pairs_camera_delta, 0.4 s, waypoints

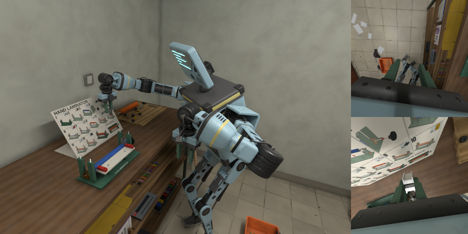R -437 -42 1304, -5 91 41, 58 -31 76, 23. L 39 174 840, -5 91 41, -80 -28 53, 48. Base. Camera 719, 5 -91 -41

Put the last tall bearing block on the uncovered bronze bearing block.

R: position x=+33 y=+62 z=-115 rotation rx=-0.4 ry=+1.9 rz=+1.0 grip=-23 | L: position x=+0 y=+0 z=+0 rotation rx=+0.0 ry=+0.0 rz=+0.0 | base forward=+1 left=+0 turn_left=+0.1
